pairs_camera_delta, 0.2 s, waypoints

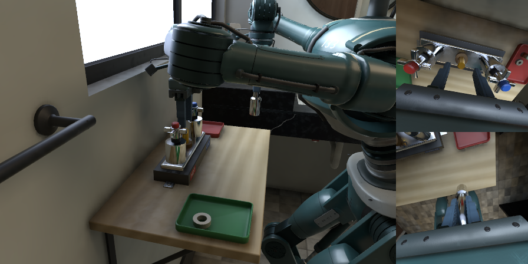R 173 -132 862, -1 92 38, 24 -37 90, 18. L -34 -33 784, 0 93 38, 25 -37 90, 48. Base. Camera 392, 1 -92 -38

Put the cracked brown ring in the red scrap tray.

R: position x=+0 y=+0 z=+0 grip=-18 | L: position x=-1 y=+3 z=+1 rotation rx=+0.1 ry=+0.0 rz=+0.1 | base forward=+0 left=+0 turn_left=+0.0
